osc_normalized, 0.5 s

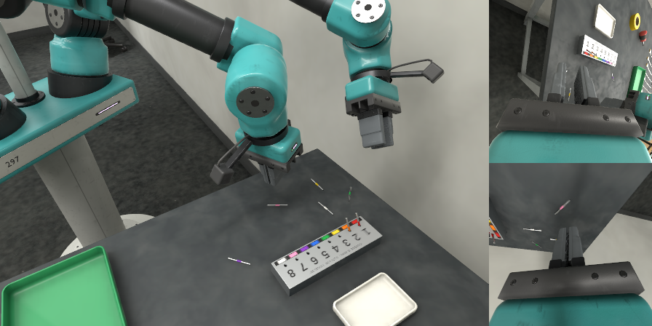R 769 37 68, 4 19 -98, -100 4 -3, 2. L 903 166 106, 43 -61 -67, -37 -79 49, 17. Camera 995 -351 467, -46 62 -64, 83 56 -6

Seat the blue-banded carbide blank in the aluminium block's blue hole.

[0.180, -0.182, 0.159, 0.351, -0.119, 0.457, 1.00, -0.508, -0.374, 0.186, -0.225, 0.023, 0.034, 0.64]
